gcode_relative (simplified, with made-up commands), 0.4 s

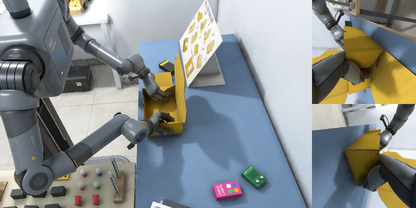R 480 -92 37, 74 3 -67, -4 100 1, 12, tips 18 31 124, 25 59 123, 6 60 123, -14 60 121. L 477 116 23, 73 -1 -68, 0 100 -1, 0, tips 18 -40 123, 24 -56 125, 6 -51 124, -13 -47 119. Base. Camera 458 -790 932, -2 69 -72, 100 -5 -8

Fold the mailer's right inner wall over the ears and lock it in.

T1 G91 G1 X-6.2 Y4.5 Z41.5 A-0.2 B6.6 C-2.9 S43.5
T1 M100 (thumb) -1.1 -20.0 0.2
T1 M100 (index) 1.9 18.0 1.7
T1 M100 (middle) 0.0 16.8 1.0
T1 M100 (ring) -1.4 13.2 0.0
T2 G91 G1 X0.0 Y0.0 Z0.0 A0.0 B0.0 C0.0 S0.1
